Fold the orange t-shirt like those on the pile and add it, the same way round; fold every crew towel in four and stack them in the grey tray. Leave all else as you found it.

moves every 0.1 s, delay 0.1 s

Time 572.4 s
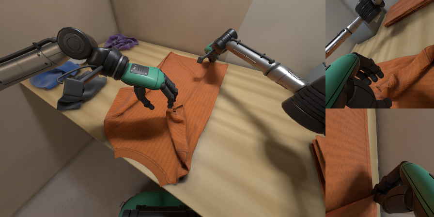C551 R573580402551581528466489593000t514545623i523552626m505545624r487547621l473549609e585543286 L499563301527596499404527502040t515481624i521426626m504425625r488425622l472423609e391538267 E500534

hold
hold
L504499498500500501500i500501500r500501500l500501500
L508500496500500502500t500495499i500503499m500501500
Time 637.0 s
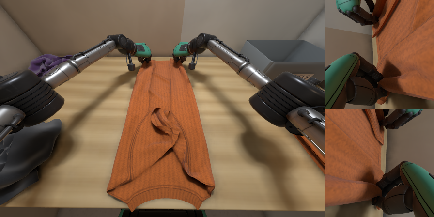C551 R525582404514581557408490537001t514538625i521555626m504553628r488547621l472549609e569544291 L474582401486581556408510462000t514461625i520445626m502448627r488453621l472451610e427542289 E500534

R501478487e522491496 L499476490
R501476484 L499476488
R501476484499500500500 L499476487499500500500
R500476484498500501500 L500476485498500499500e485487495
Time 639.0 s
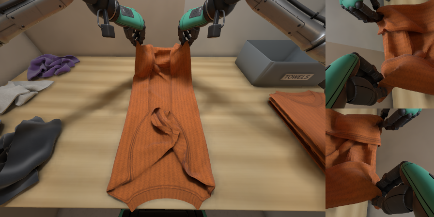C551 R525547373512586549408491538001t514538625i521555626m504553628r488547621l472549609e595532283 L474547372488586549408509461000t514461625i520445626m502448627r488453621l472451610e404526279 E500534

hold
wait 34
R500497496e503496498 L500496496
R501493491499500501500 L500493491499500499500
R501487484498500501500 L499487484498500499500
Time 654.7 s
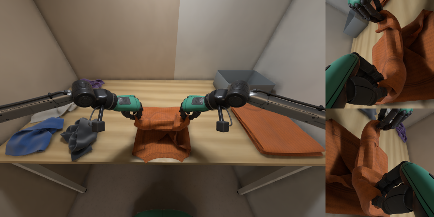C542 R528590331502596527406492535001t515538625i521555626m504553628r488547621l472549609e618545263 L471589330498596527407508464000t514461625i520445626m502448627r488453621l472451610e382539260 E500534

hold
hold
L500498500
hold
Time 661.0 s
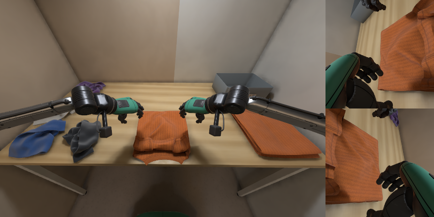C542 R532591336511595529415494553051t515514624i521580625m504580625r488579621l473582609e619548262 L467591334488595529415506447050t515486624i521420625m504421626r488420622l472418609e381542259 E500534

R498500535493516506500 L502500535493485494500
R498500535493516506500 L502502536493485494500
R498502535493515506500e482502521 L502503535493485494500
R498504532494513506500e483501518 L502503532494486494500
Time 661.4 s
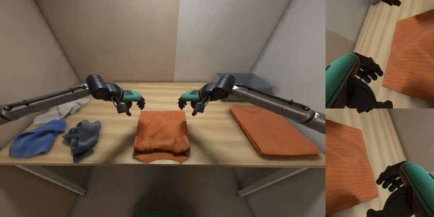C542 R531592348509598517427495569051t515514624i521580625m504580625r488579621l473582609e611550272 L468592347491598517427505431050t515486624i521420625m504421626r488420622l472418609e388544269 E500534

R499505526495511505500 L502503526495489495500
R499503518497508503500 L501503518497492497500
R499502511499505501500 L500503511499495499500
R500500505500502501500 L500501505
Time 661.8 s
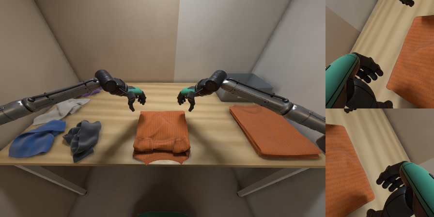C542 R530594359504600507440497580051t515514624i521580625m504580625r488579621l473582609e605551278 L468594357496600507440503420050t515486624i521420625m504421626r488420622l472418609e394545276 E500534

hold
hold
hold
R497502505499503500500t500502500i500498500m500498500r500498500l500498500 L502502506498497499500t500497500i500502500m500502500r500502500l500502500
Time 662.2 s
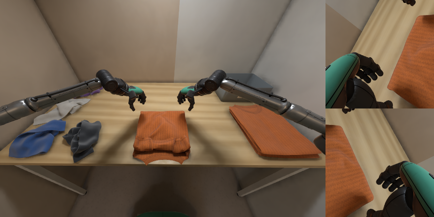C542 R530594361503600507441496581051t515514624i521580625m504580625r488579621l473582609e604551279 L468594359496600508441504419050t515486624i521420625m504421626r488420622l472418609e395546277 E500534

R494505512497506500500t500506499i500497500m500499500 L505505512496493499500t500494500i500503500
R492511520494509500500t500502500i500498500m500498500 L508510519495490500500t500498500i500502500l500501500
R491516524493512500500t500506500i500497500 L509515524494487500500e526501521
R492520523492513499500t500499500i500500501 L510520525492486500500
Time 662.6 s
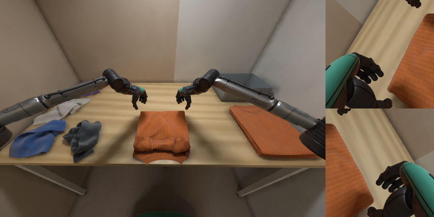C542 R528597366504600501449501586045t515517624i521577625m504578625r488578622l473581609e599552283 L471597364496600501450499413045t515483625i521423626m504422626r488422622l472420609e400546281 E500534

R493522521493511499500 L509522522492487501500
R496520516494509499500t500497500i500501500 L507520516494490501500
R497517510496506499500 L505516511496493501500
R499510504498503499500 L502509506
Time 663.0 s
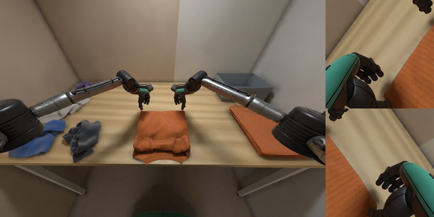C542 R526604373504599491461510592045t515517624i521577626m504577625r488578622l473580609e587554289 L474604371496599491464490407046t515484625i521423626m504422626r488422622l472420609e412548288 E500534

hold
L500500500
R500499500 L500500499500500500500
hold
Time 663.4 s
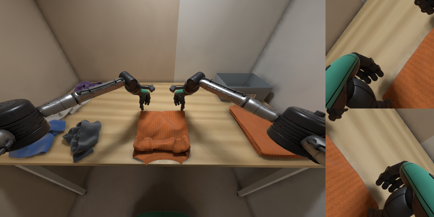C542 R525607374505599489464512592046t515516624i521577625m504577625r488578622l473580609e585554290 L474607373496599489467488406046t515484624i521423626m504422626r488422622l472420609e415549290 E500534

hold
R500501500500501500500 L500501500
R500504500501501500500 L500503499501500500500
R501509499502501501500 L499508498502499499500
R501512499503501501500 L499512498503498499500
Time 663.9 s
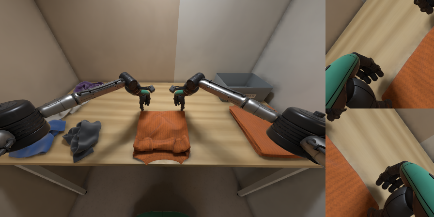C542 R525608374505599490465511593046t515516624i521577625m504577625r488578622l473580609e585555290 L474608373496599489467489406046t515484624i521423626m504423626r488422622l472420609e415549290 E500534

R501514500503502501500 L499514498504498499500
R501515500503502501500 L499515498504498499500
R502516500503502501500e503505496 L498517499
R501516500502501501500e502504497 L500516499502499499500
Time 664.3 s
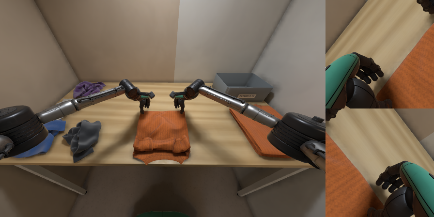C542 R526614374503600494467507594046t515516624i521577625m504577625r488578622l473580609e586558289 L474614372498600494470494405046t515484624i521423626m504423626r488422622l472420609e413552288 E500534

R500516500 L501516499
R500516499 L500516499
R500512500 L500512500
R500508500 L500508500
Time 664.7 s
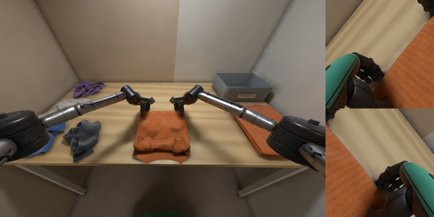C542 R526620374502600495467506594046t515516624i521577625m504577625r488578622l473580609e586560288 L474620372498600495470495405046t515484624i521423626m504423626r488422622l472420609e413555287 E500534

hold
R500504499 L499503500
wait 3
Lt501500500
Rt501502501i500498500m500499500r500498500l500497500 Lt501499500i500502500m500502500r500502500
R501504499t501505500i500495500m500496500r500495500l500493500 Lt501496500i500505500m500505500r500505500l500504500
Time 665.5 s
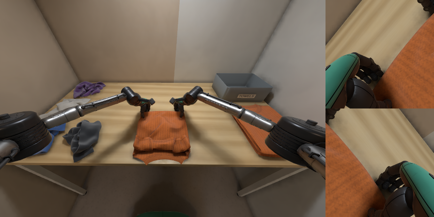C542 R526621375502600495467506594046t514516624i521577625m504577625r488578622l473580609e585561288 L474621373498600495470495405046t515483624i521423626m504423626r488422622l472420609e413556288 E500534

R501504498m500496500 L499502499i500505500m500505500
R501504497t501505500i500495500m500496500r500495500l500494500 L499502498t500496500i500505500m500505500r500505500l500504500
R501504497i500495500m500496500r500495500l500494500 L499503498t500496500i500506500m500505500r500505500l500504500
R502504497t501504500i500495500m500496500r500495500l500495500 L499503498t500496500i500506500m500505500r500505500l500504500
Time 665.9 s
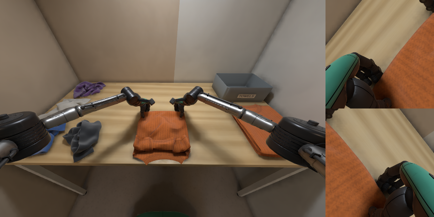C542 R526621374502600495467506594037t514520624i521571625m504573625r488572622l473572609e586561288 L474621372498600495470495405037t514481624i521428626m504429626r488428622l472424609e413556288 E500534

Rt501504500i500495500m500496500r500495500l500495500 L498503497t501496500i500506500m500506500r500505500l500504500
R501504498t501504500i500495500m500496500r500495500l500495500 L498503497t501496500i500506500m500506500r500505500l500505500
R501504497t501504500i500494500m500496500r500495500 L498503498t501496500i500506500m500506500r500505500l500505500
R502504497t501504500i500494499m500496500r500495500l500496500 L498503498t501496501i500507500m500506500r500505500l500505500
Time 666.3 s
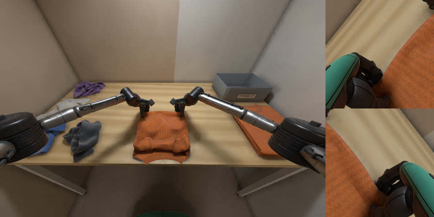C542 R526621373502600495467505594029t514523624i521566626m504568625r488565622l472566609e587561288 L473621371498600496470495405026t514477624i521435626m504436626r488434622l472430609e412556287 E500534

R502504497t501504500i500493499m500496500r500495500l500496500 L498503497t501496500i500507499m500506499r500505500l500506500
R501504497t501504500i500493499m500496500r500495500l500496500 L498503497t500495500i500508499m500506499r500505500l500506500e497497499
R501504497t501505500m500496500r500495500l500496500 L498503497t500494500i500507500m500506500r500505500l500506500
R502504497i499494500m500496500r500495500l500496500 Li500507499m500505500r500505500l500506500
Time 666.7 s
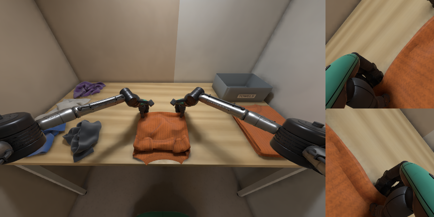C542 R527621372502600495467505594021t514526624i522561626m504563625r488559622l472561609e588561287 L473621370498600496470495405016t515473624i521441626m504442625r488441622l472437610e411556286 E500534

R502504496t500505500i499494500m500495500r500495500l500496500 L498503497t500494500i500509499m500506500r500505500l500506500
R502504496t500506500i500493499m500495500r500494500l500496500 L498503497t500492499i500509498m500507499r500505500l500506500
R502504497500500500500t500506500i500492499m500495500r500494500l500496500 L498504497t500491499i499504498m500507499r500505500l500506500
Rt500506500i500492499m500495500r500494499l500496500 Lt500497499m500508498r500505500l500506500
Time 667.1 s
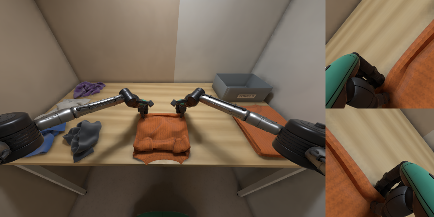C542 R527621371502600495467505594012t515530625i521558626m504558625r487553622l472556609e589561286 L473621369499600496470496405009t515470625i522445627m504446627r488447622l472444610e410555286 E500534

Rt500507500i500497499m500495500r500494499l500496500 Lt501483495i498512496m501506497r500506500l501506500
R501505499t500502499m500494499l500495500 Lt503467487i498522492m501510494
Rm500493499 Lt506455476i497529487m502513492
Rm500493499 Lt506456476i497528486m501514492
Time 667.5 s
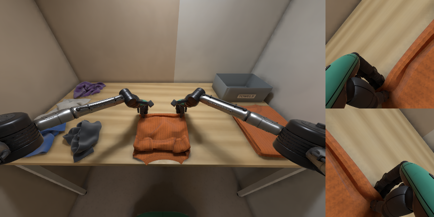C542 R527621371502600495467505594009t515531625i522557627m504554626r487548622l472550609e590561286 L473621369499600496470496405004t515467625i521447626m504448626r488452622l473451610e410555286 E500534

Rm500493499l501499500 Li497529486m500515492
Rt502517496i499490497m501496497 Lt505457475m496514492
Rt504534487i498482492m501492494 Lt505456475m496515492
Rt506546476i498475488m501487492 Li496528485
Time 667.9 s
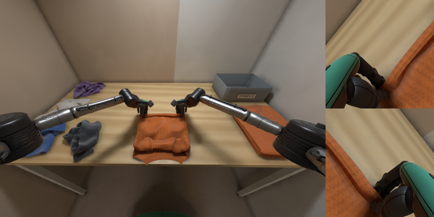C542 R527621371502600496467505594007t515532625i521555626m504552626r487547621l473549609e590561286 L473621369499600496470496405002t516466624i521448626m506448626r488452622l473451610e410555286 E500534

Rt506543476i498475487m501486492 L498504499
Lm499516492
hold
Rt506542477i498474488m500484492 Lt505456475
